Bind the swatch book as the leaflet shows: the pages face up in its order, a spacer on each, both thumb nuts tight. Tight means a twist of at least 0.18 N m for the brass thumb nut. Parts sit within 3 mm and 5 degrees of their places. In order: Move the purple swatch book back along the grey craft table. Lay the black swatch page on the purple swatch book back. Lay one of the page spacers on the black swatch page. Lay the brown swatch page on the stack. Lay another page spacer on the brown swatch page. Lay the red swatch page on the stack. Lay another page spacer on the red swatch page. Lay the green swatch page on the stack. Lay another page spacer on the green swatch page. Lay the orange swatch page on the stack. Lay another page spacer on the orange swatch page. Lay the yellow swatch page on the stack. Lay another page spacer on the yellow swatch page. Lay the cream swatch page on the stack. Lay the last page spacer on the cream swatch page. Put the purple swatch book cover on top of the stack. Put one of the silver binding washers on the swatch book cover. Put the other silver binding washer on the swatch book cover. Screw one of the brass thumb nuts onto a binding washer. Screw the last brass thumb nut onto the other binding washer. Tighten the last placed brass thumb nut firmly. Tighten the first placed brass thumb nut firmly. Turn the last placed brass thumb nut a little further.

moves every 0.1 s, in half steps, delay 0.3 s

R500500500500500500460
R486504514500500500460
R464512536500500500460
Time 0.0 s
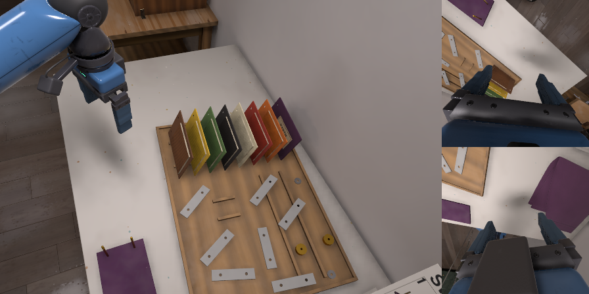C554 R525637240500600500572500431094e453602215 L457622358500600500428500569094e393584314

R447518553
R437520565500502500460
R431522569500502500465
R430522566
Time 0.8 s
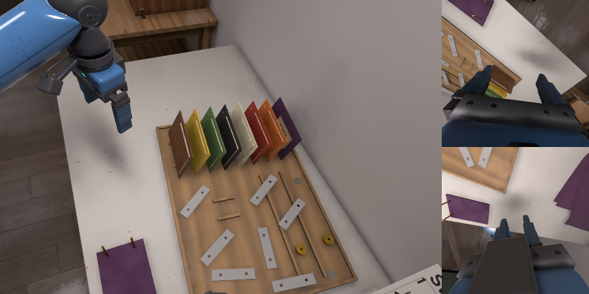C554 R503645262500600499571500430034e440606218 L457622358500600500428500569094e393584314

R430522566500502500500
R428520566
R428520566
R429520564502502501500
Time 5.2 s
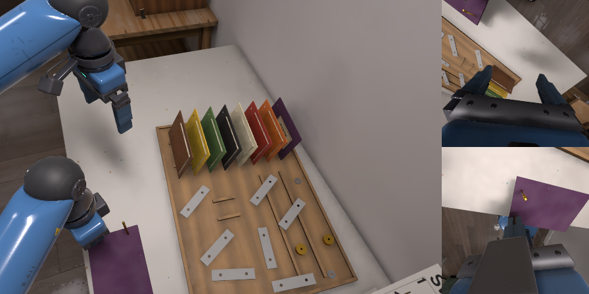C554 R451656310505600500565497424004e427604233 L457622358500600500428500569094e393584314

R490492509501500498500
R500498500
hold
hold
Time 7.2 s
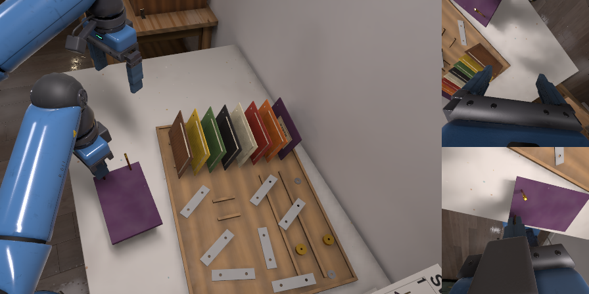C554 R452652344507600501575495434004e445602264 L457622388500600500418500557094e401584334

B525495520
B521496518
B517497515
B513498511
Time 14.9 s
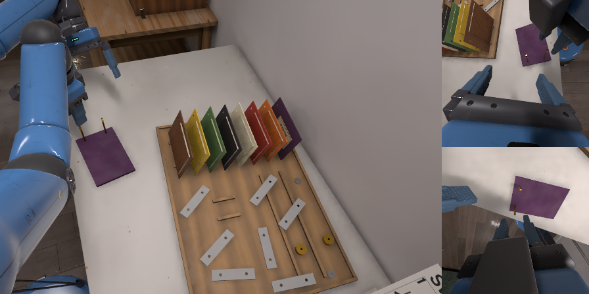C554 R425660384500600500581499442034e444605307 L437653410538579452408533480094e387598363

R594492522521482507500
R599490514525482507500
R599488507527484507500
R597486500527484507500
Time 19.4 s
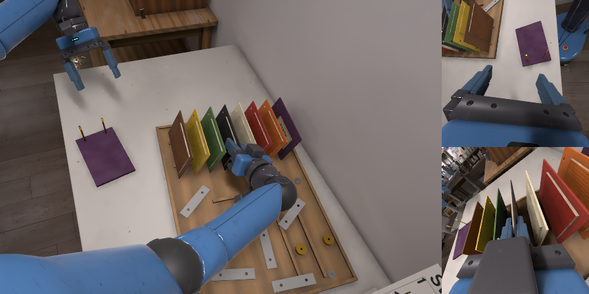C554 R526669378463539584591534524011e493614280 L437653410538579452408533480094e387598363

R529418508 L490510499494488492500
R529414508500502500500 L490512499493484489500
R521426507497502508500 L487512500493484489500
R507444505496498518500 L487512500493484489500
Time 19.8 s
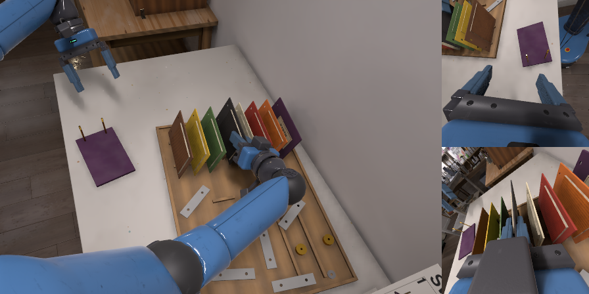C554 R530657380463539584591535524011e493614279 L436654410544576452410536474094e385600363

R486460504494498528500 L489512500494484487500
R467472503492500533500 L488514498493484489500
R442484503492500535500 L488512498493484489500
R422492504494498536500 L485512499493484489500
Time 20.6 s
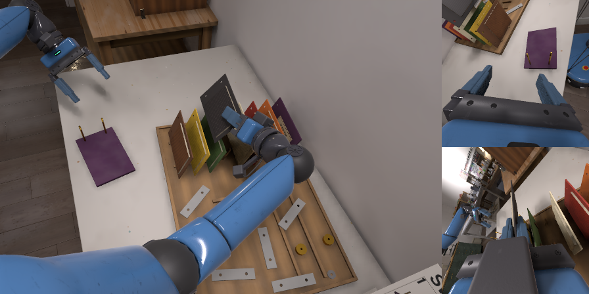C554 R515642382449530581570569519011e489616279 L430660410567561459427546449094e375606357

R395522486485492524500 L486512497493484489500
R395520472484488522500 L486510497493484489500
R399518462484486522500 L488510498493484489500
R401518457485488524500 L487510500493484489500
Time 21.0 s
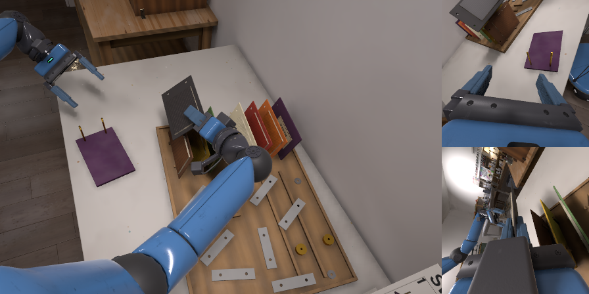C554 R492647382441526576553584513011e478621274 L427663410577553464438548438094e371609354

R405522458486488527500 L485510499493482489500
R410528462489486530500 L485510499493484489500
R418532469491486533500 L487510500495486490500
R430534475491486533500 L490508499496486492500
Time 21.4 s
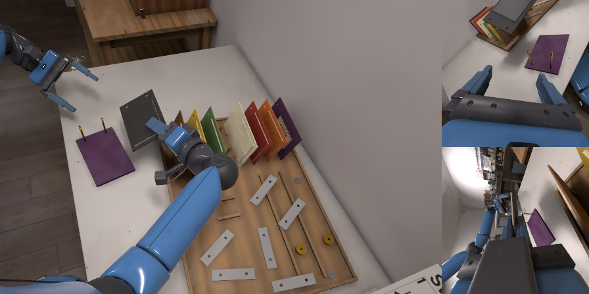C554 R469651373429522567536593506011e469625267 L424665409585545472451549428094e368612351

R445530481491488531500 L494506500496490494500
R462526487492490529500 L496504501498494495500
R478528490493492521500
R491528495497496509500
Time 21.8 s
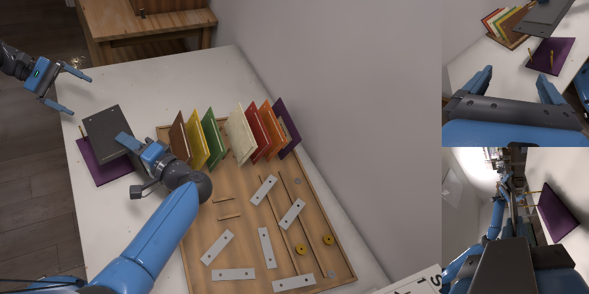C554 R453658367419508558511599502011e467625266 L422667409590538479461549422094e366614348

R498516499
hold
R500500500500500500500
hold
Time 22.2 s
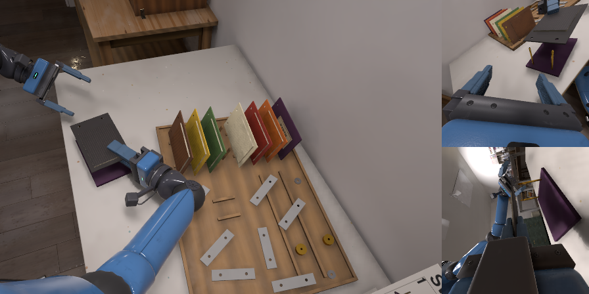C554 R450664366417501555501600499011e469624271 L422668409591537480463550421094e366614347

hold
hold
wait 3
R496504505
R494510511
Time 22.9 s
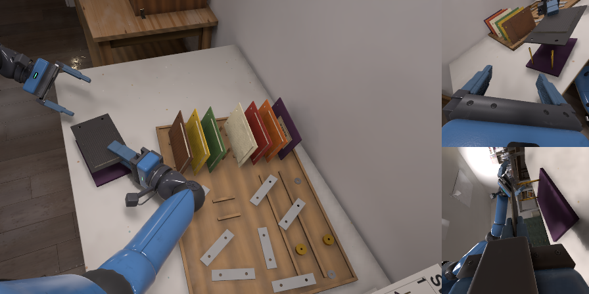C554 R450664366417501555501600499011e469624271 L422668409591537480463550422094e366614347

R493512513500502500500
R494512511
R495508507
R498504506
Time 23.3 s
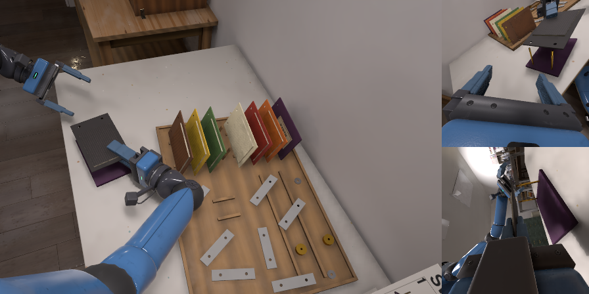C554 R449666368417501556501600499011e470623274 L422668409591537480463550422094e366614347

R499506504
R497506501
R497506501498500499500
R500506500497500497500
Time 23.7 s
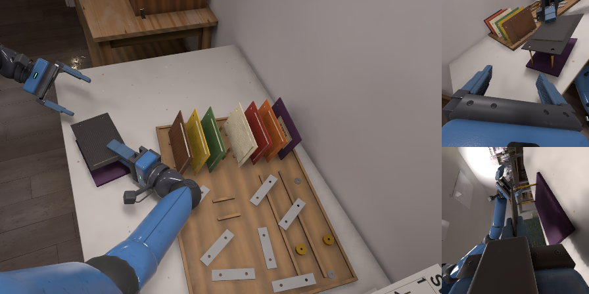C554 R449667370417501556501600499011e471622276 L422668409591537480463550422094e366614347

R500504500497500497500
R501502498
R501502498498500499500
hold
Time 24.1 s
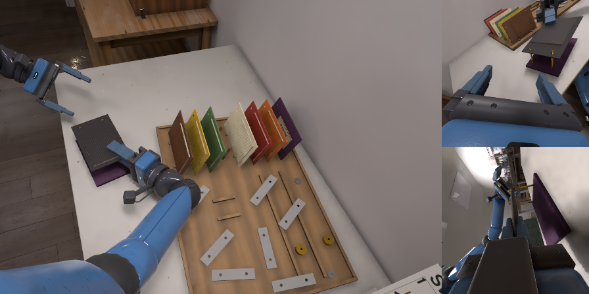C554 R449669370417503556502600497011e470622276 L422668409591537480463550422094e366614347

hold
R499510502493500495500
R499520502486500493500
R497526501482500490500
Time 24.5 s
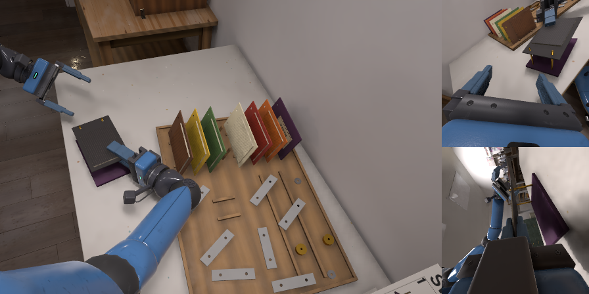C554 R449669370417504556503600496011e470622276 L422668409591537480463550422094e366614347

R497530503481500487500
R499524504484500490500
R499514502489500494500
R499508502
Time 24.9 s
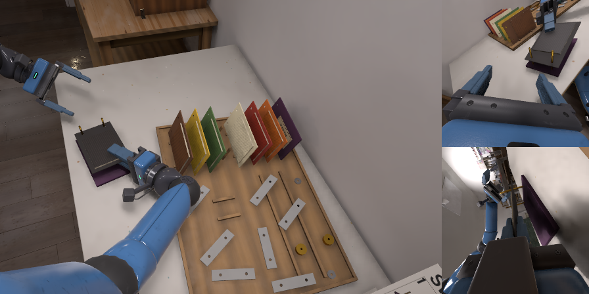C554 R448675370418518554510598484011e470622276 L422668409591537480463550422094e366614347

R500502500
hold
R500500500499500497500
hold
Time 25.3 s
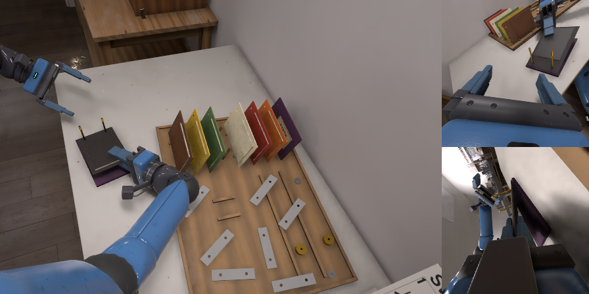C554 R448677371418522553512597479011e470622276 L422668409591537480463550422094e366614347

hold
R500502500500500500515
R500502500500500500513
R500500500
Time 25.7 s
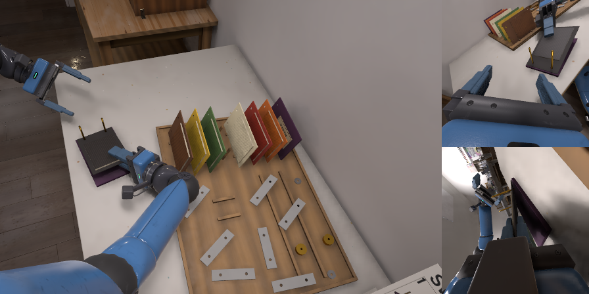C554 R448677371418523553513597479011e470622276 L422668409591537480463550422094e366614347

hold
hold
hold
R501500496
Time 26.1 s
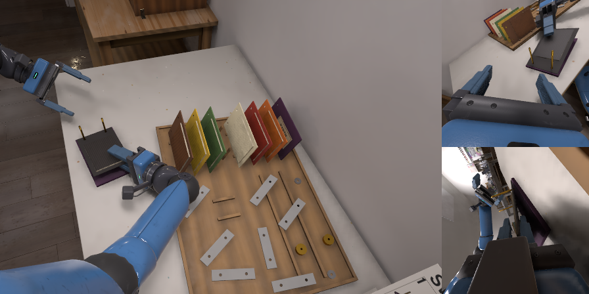C554 R448677371418522553513597479026e470622276 L422668409591537480463550422094e366614347

R512500477
R525498458
R531500447
R533498444499500497500 L501498498
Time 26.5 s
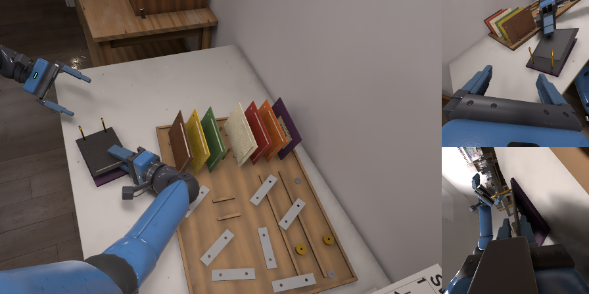C554 R449677369418523553513597479024e470623274 L422668409591537480463550421094e366614347

R531498447493502491500
R531496454488504485500
R538496458485504478500
R547494462480504474500
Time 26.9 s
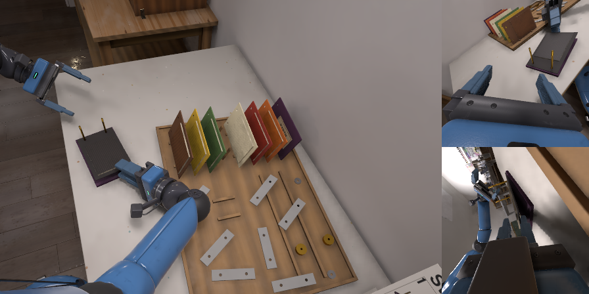C554 R457677357420527553516596476024e467625264 L422668409591537480463550422094e366614347

R551492463478504473500
R555490464480504472500
R558490463480504472500
R556488460478502473500
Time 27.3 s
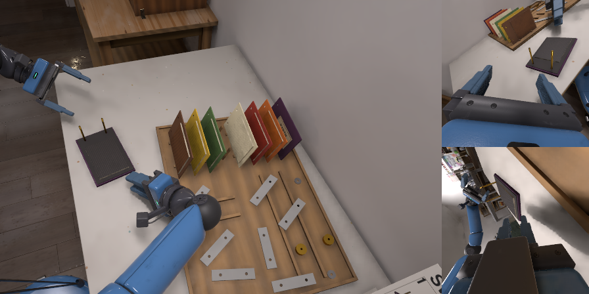C554 R466676348429549551532587462024e463627255 L422668409591537480463550422094e366614347

R556488460478502473500
R560490462478502471500
R563492461478500471500
R566494457478500473500
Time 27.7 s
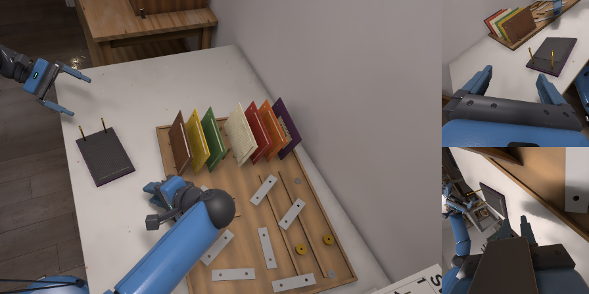C554 R479673339443570543548571449024e462627253 L422668409591537480463550422094e366614347

R567496456478500473500
R567498456478498471500
R567500454479498469500
R565500453478498471500
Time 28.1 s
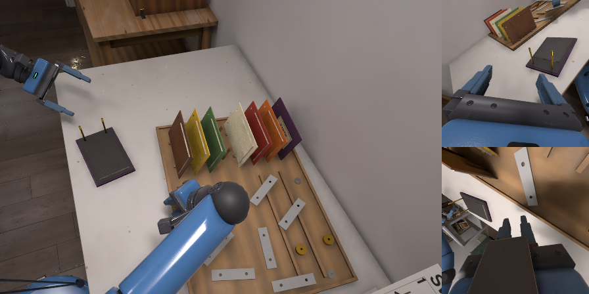C554 R494672329460586530560550438024e463627253 L422668409591537480463550422094e366614347

R565498455478496471500
R561498458479494469500
R553498464479494469500
R542500470480496472500
